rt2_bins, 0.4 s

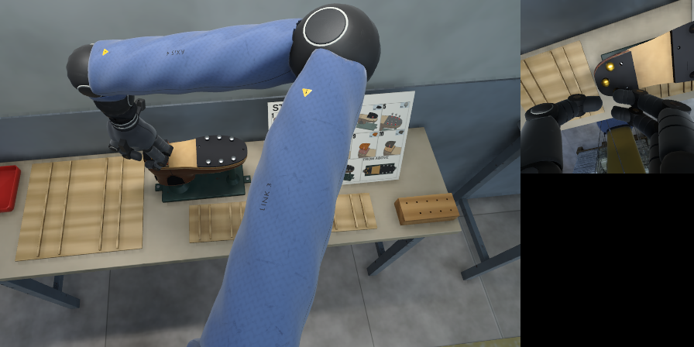R 720 -96 1014, 1 0 -100, -35 -94 0, 14, tips 0 -19 159, 15 17 156, -15 17 160. Base. Camera 197 -319 1898, 45 -7 -89, -12 -99 2

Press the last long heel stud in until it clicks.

0 128 128 125 128 128 128 231 128 128 128 128 128 129 128 128 128 128 128 128
